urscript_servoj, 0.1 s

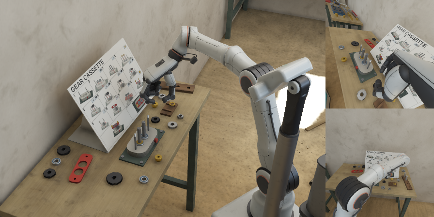R joints 4 20 81 12 97 -107, 606 124 111, -18 10 -98, 33 94 4, 14, tips 24 41 155, 24 92 156, 9 62 105, -14 57 94, -30 56 84. Torso joints 325. Base. Camera -624 947 1246, 65 -44 -62, -57 -82 -1
servoj([0.0627, 0.3473, 1.4074, 0.2030, 1.6970, -1.8705])
rq_move(228)
set_thumb([0.024, 0.041, 0.155])
set_index([0.024, 0.092, 0.156])
set_middle([0.009, 0.062, 0.105])
set_ring([-0.014, 0.057, 0.094])
set_little([-0.030, 0.056, 0.084])
set_torso([0.325])
set_base([0.000, 0.000, 0.0000])

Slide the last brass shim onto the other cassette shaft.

servoj([0.1302, 0.4471, 1.2967, 0.1513, 1.7778, -1.9520])
rq_move(229)
